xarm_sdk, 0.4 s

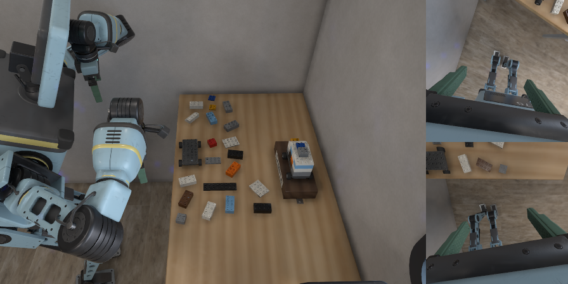R 377 -209 296, 0 0 -100, 0 -100 0, 110. L 276 119 346, 0 0 -100, 0 -100 0, 110. Base. Camera 425 -855 1066, 17 65 -74, 97 -26 0
right.set_servo_cartesian([376.8, -209.5, 295.6, 179.9, -0.1, 0.0])
right.set_gripper_position(850)
left.set_servo_cartesian([276.0, 118.6, 345.8, 179.9, -0.1, 0.0])
left.set_gripper_position(850)
base.move(0.0, 0.0, 0.0)

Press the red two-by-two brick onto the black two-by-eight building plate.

right.set_servo_cartesian([377.1, -210.6, 295.2, 180.0, 0.0, 0.0])
left.set_servo_cartesian([276.5, 117.3, 345.9, 180.0, 0.0, 0.0])
base.move(37.5, -60.1, -5.2)
